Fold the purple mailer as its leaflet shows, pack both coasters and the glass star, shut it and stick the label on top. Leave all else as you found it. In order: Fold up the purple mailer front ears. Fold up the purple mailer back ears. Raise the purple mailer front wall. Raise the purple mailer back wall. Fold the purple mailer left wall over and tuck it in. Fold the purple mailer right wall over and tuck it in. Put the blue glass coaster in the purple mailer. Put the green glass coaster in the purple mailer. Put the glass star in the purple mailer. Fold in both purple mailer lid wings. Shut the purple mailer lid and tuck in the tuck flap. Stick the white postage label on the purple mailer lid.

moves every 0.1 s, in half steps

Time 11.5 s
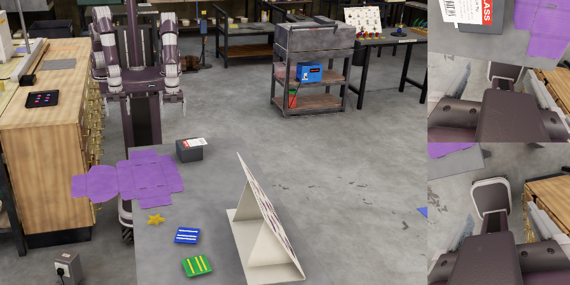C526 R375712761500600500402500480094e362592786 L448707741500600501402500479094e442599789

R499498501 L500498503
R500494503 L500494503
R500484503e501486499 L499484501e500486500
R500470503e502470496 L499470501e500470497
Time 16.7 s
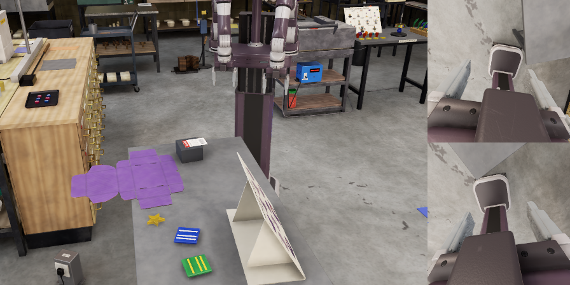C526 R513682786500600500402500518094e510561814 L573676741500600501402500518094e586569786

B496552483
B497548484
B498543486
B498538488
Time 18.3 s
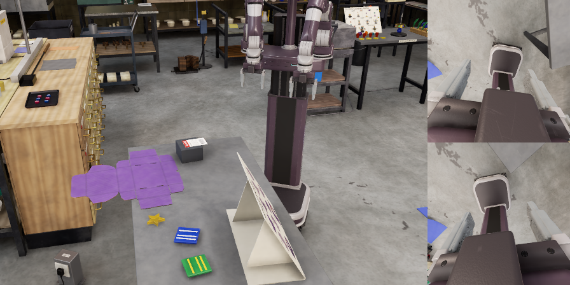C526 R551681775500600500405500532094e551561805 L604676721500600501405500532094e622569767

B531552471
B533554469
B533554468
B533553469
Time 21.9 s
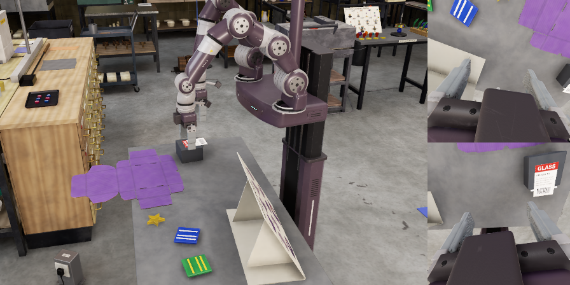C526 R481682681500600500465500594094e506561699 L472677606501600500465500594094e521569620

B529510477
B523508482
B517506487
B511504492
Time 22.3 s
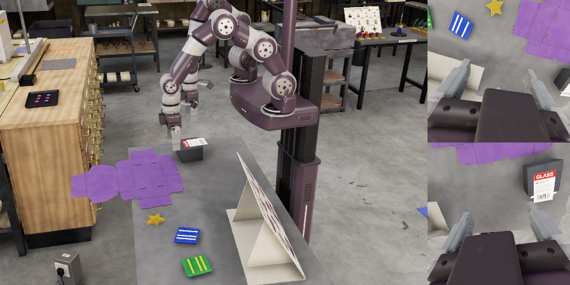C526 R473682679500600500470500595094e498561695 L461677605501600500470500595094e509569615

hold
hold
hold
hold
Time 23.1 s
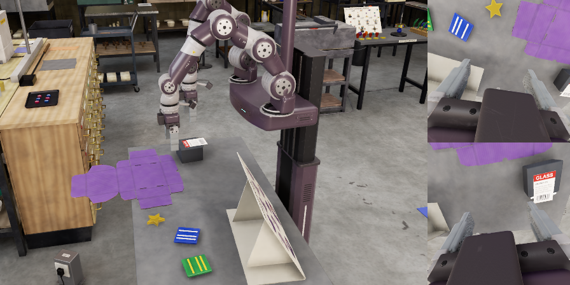C526 R473682679500600500470500596094e497561695 L460677605501600500470500595094e507569615

hold
hold
B505505498
B511510496
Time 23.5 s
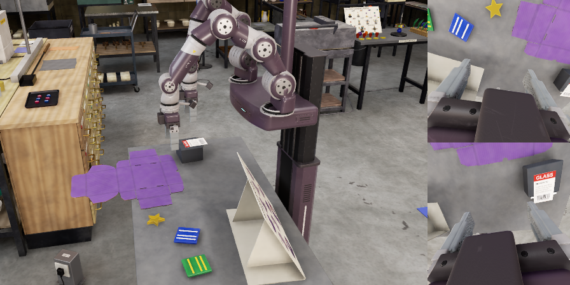C526 R473681679500600500471500596094e496561694 L460676605500600500471500596094e506569614

B512511496
hold
hold
hold
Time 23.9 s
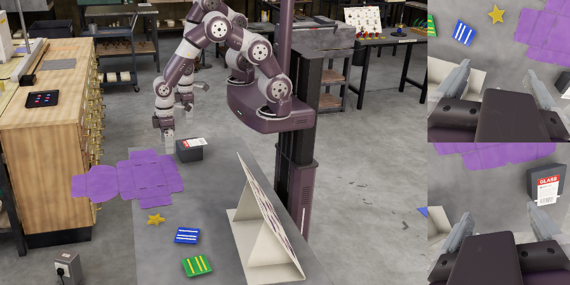C526 R470682675500600500471500596094e494561691 L457677600501600501471500596094e504569611

hold
hold
hold
hold
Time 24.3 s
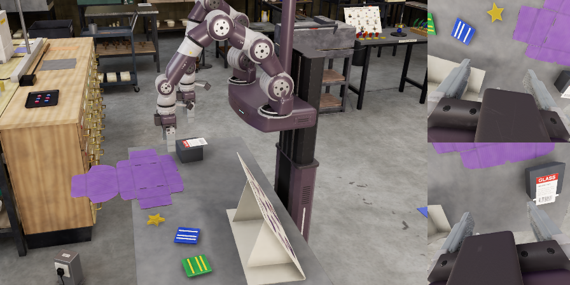C526 R471682676500600500471500596094e494561691 L457676602501600500471500596094e504569611

hold
hold
hold
R485522531500500500460 L506532527500500500460
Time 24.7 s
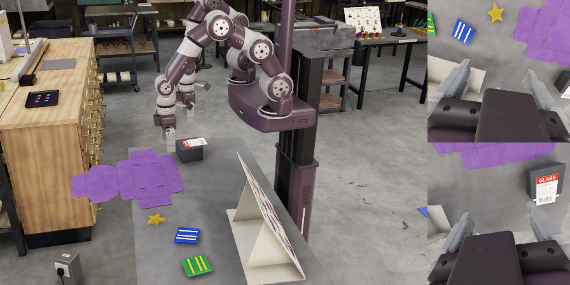C526 R470682676500600500471500596094e495561691 L457677602500600500471500596094e504569611

R464546555500500500460 L505570547500500500460
R453556567500502500460 L503584557500502500460
R453556567500502500460 L503582560499502501460
R456554568501500501460 L508582558500502503460
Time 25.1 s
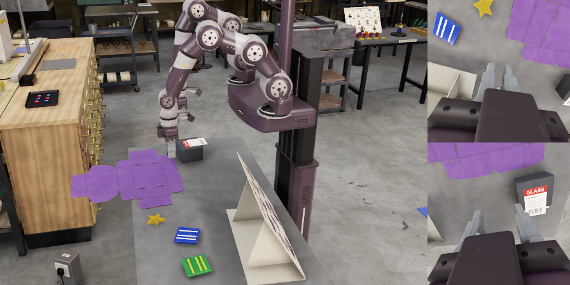C526 R460694690501600499472501596054e481570696 L458695614501600499472501596004e496578616

R462552568500500503460 L510582556501502501483
R462552568500502503460 L510580556
R458554566501500501478 L508580556
R455556566501500501500 L506584554
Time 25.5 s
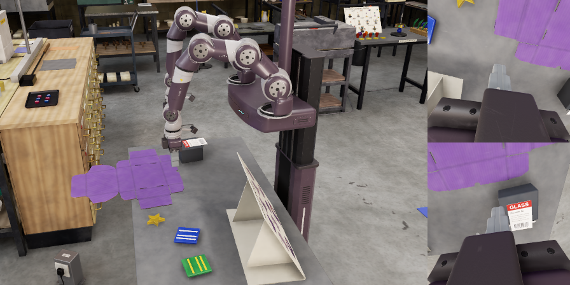C526 R451706705501600499472501596000e470581706 L460713626501600500472501596000e489591624

R456556568 L505584553500502503500
R458554566 L505580544
R459554565 L507578531
R459556565501502501500 L506578519
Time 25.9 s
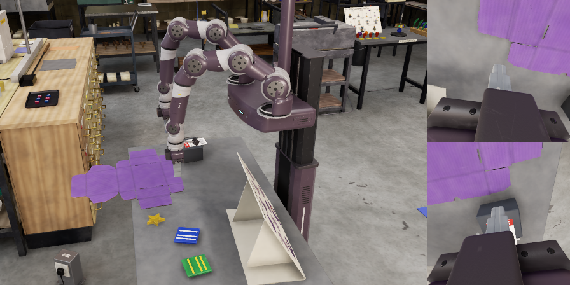C526 R441719719501600499473501596000e462593717 L461731635501600499473501596000e484607631

R461556561 L502578509
R468560548 L501580501
R476564536 L501574499
R486570523 L501546499
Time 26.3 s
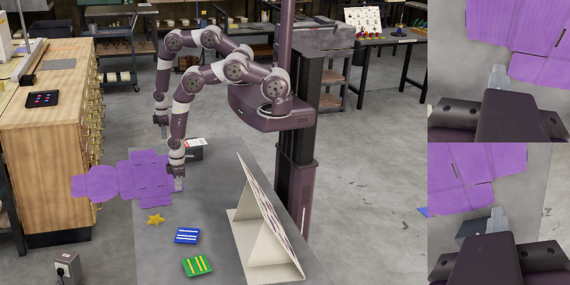C526 R434733729501600499473501596000e457608726 L461748635501600499473501596000e482623632

R495574513 L503514500
R501576504 L503498500501500501500
R501570501
R501542499
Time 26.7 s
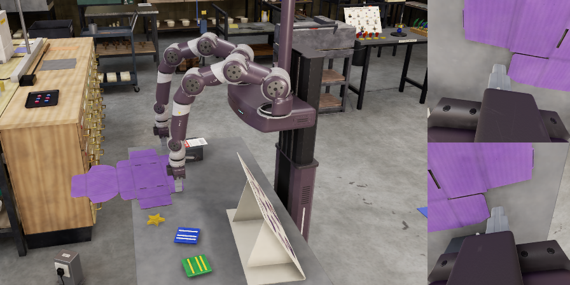C526 R434749730501600499473501596000e456624727 L461748636500600500473500596000e482625632

R501514499
hold
hold
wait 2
R503496497 L503498497
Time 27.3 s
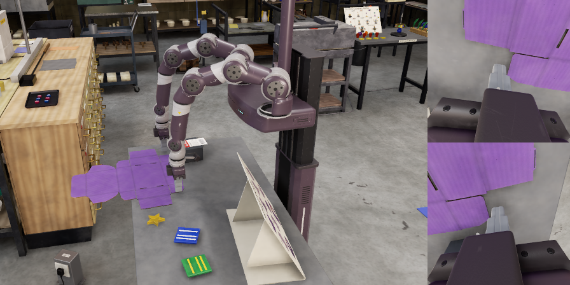C526 R434749730500600500473501596000e456626727 L461748635500600500473500596000e482625632

R503494497
hold
hold
hold
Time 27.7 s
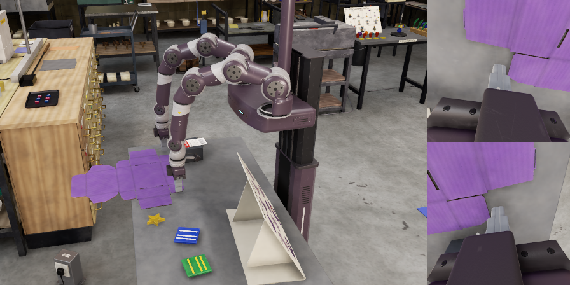C526 R434749730500600500473500596000e456626727 L461748635500600500473500596000e482625632

R497510497 L498514504
R493522493 L497528508500498500500
R495520494 L497526506
R500512497501498501500 L499514501
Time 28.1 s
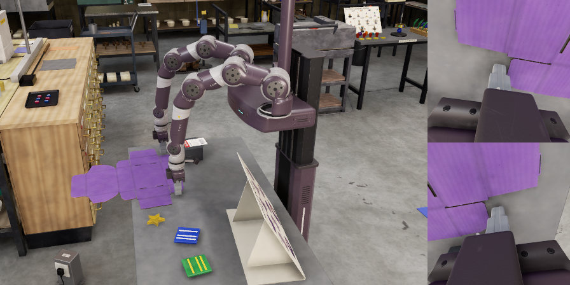C526 R432753729500600500473500596000e455630726 L460753636500600500472500596000e482630633

R503506500 L501506499
L504500499
hold
hold
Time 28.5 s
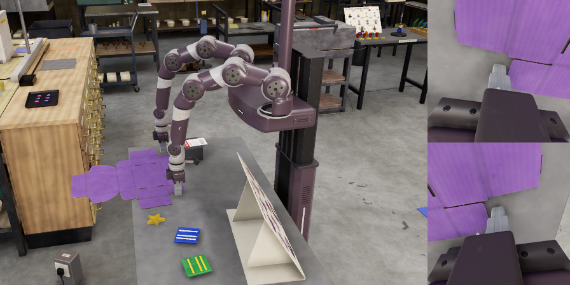C526 R432753729500600500472500596000e455631726 L460754636500600500472500596000e482631633

R503500497 L501498501
R505498493 L500498506
R506498486 L498498510
R506498483 L498496513
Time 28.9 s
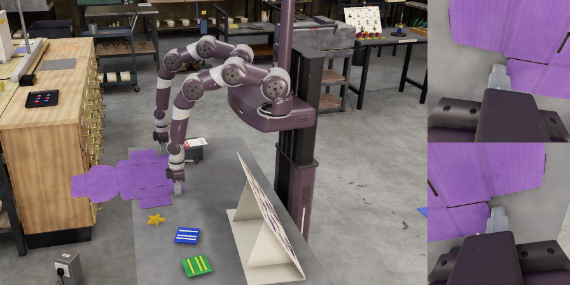C526 R433753727500600500472500596000e455630725 L459754638500600500472500596000e482631634

R506492489 L500492508
R504486496 L501486501
R506478495 L500478503
R505472493 L498470507
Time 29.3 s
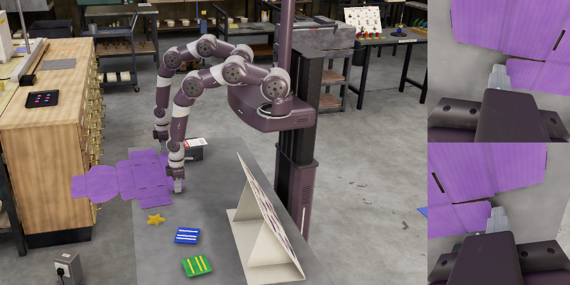C526 R433750727500600500472499596000e455627724 L459751639500600499472501596000e482628635

R506466489 L497466511
R505464485 L495466513
R506470483 L495470513
R506478489 L498478510
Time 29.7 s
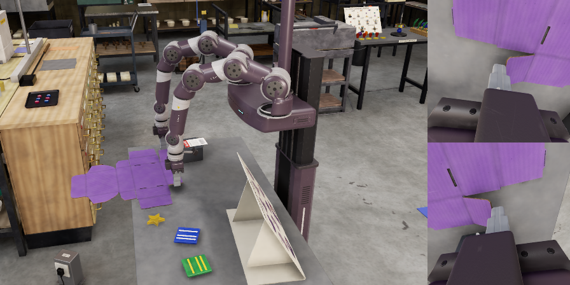C526 R434744724500600500472499596000e455621722 L459744641500600499472501596000e483622636

R501490510 L503490489
R495502529 L511502468
R493524528 L513522469
R496538517 L508538482
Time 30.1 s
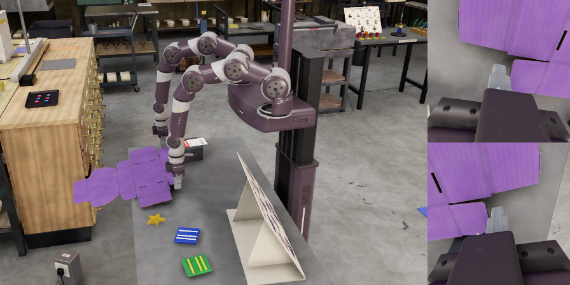C526 R433747729500600500472500596000e455623726 L460747637500600500472500596000e482623633

R500526506 L505528490
L503508497
hold
R504498499
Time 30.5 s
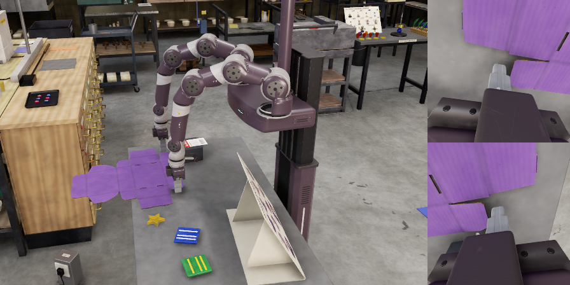C526 R432749729500600500472500596000e455626726 L460750636500600500472500596000e482626633

hold
hold
R502508496 L500510506
R506516492 L501518513
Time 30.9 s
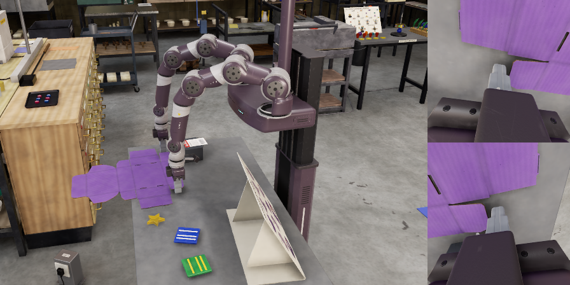C526 R432751729500600500472500596000e455627726 L460751637500600500472500596000e482627633

R508512488 L499512514
R505502487 L498502513
R505490490 L500492508
R505482493 L500484506
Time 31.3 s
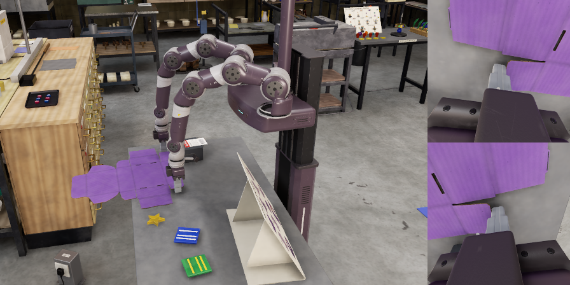C526 R433751727500600500472500596000e455628725 L460751640500600500472500596000e482629635

R505474490 L498474507
R506470486 L498470513
R508464476 L495464521
R511462468 L492462529
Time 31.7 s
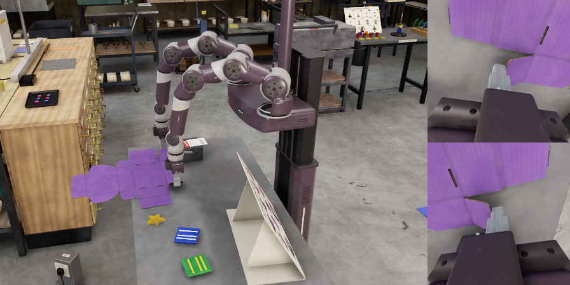C526 R434744723499600500472500596000e455622722 L458745643500600500472500596000e483623637

R514466460 L490468539
R516476453 L488478546
R516488447 L485488552
R516494447 L487494550
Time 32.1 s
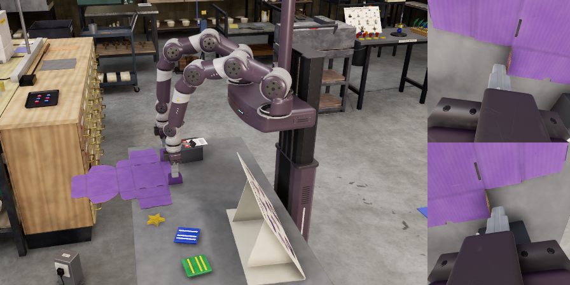C526 R437740713500600500472500596000e456616715 L455740654500600499472501596000e484620644

R518502451 L487502548
R516508455 L490508542
R514516462 L491516535
R511522468 L492522529
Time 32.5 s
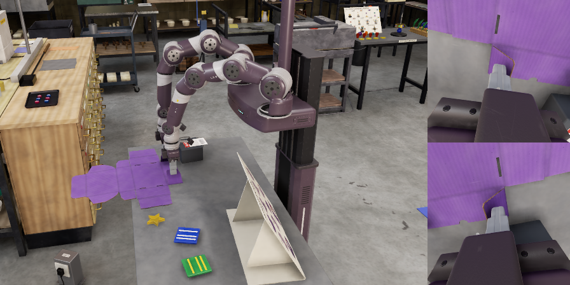C526 R440743704500600500472500596000e456617707 L453743662500600499472501596000e485625649

R510526475 L495526524
R508528482 L496528517
R506526489 L500526508
R505520493 L501522504
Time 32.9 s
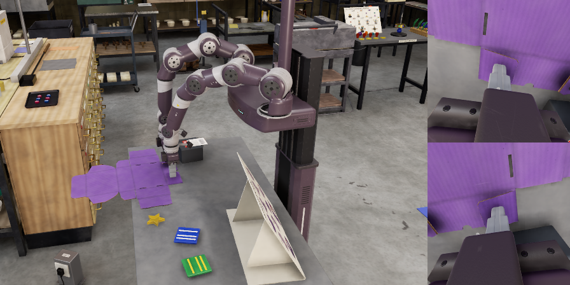C526 R441749701500600500472500596000e456623703 L452749666500600500472500596000e486632652

R502516496 L501516501
R503512497 L503514500
R503510497 L501512499
R504512499 L504512499
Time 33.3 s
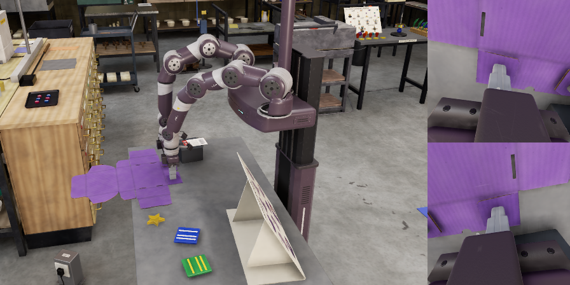C526 R441751700500600500472500596000e456626703 L452752666500600500472500596000e486636652

hold
hold
R502508487499488499500 L516508494500488500500
R502506476500478500500 L529508490500478500500
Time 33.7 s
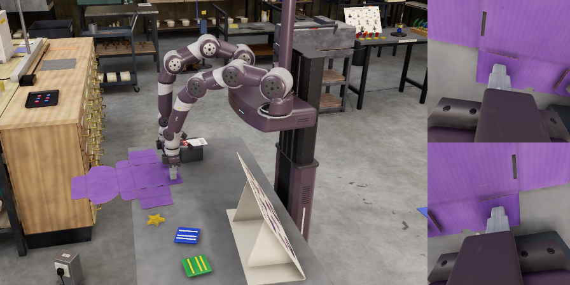C526 R441751699500600500467500594000e456627703 L453752666499600500467500594000e486635651

R506506468500476500500 L537508487499476499500
R511506465500478500500 L539508483500478497500
R518506467500482500500 L539508483501482499500
R524506470500486500500 L540508485501488499500
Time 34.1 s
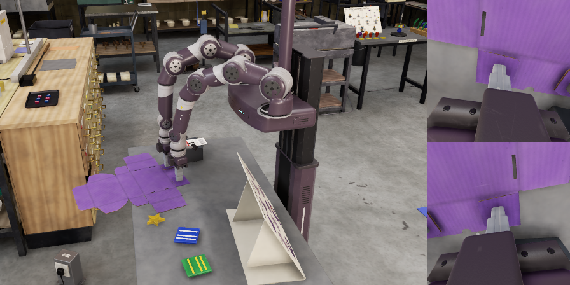C526 R442751693499600500453499588000e457626698 L460752662499600500453499588000e486631651

R532506473 L542506483499494499500
R542506475 L545508481
R552506477499504499500 L546508479501504499500
R559506478500510497500 L546508476501510499500
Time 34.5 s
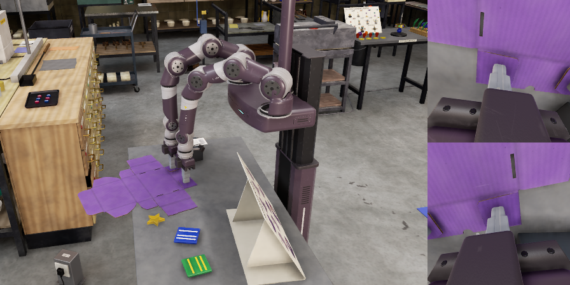C526 R450751689499600500453500588000e459625693 L468752658499600500453499588000e487628650

R566506480500514497500 L545508475499516499500
R571506483499518499500 L545508475499520499500
R576506485499522499500 L545508475500522500500
R574506486500522497500 L542508478500522500500
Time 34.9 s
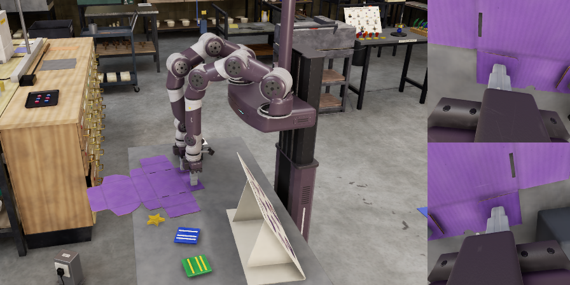C526 R464752685499600500467500594000e462625686 L477752653499600500466499594000e488626649

R551506491500514497500e500510470 L527506486499514499500e493504498
R524502497 L510504493
R507482505 L503484492
R499462514 L505462485
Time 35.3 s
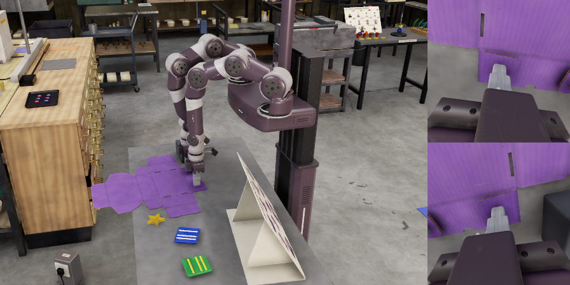C526 R468749685499600500471500596000e462624683 L480749650500600500470500596000e487624648

R493452528 L510454469
R490458542 L516458455
R484468553 L519468444
R472476555 L511476438
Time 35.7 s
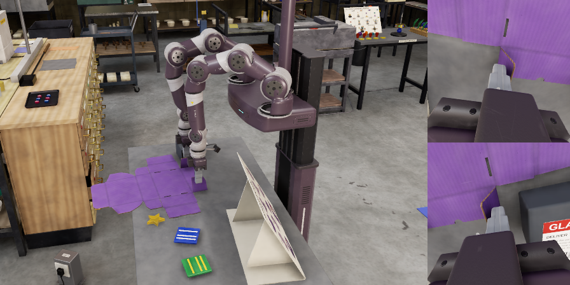C526 R464741695500600499471501596000e460615693 L482741640500600500470500595000e487615640

R441488527 L470488441
R412498502 L430498445
R404506517503500500500 L432506426
R410510550 L457510403
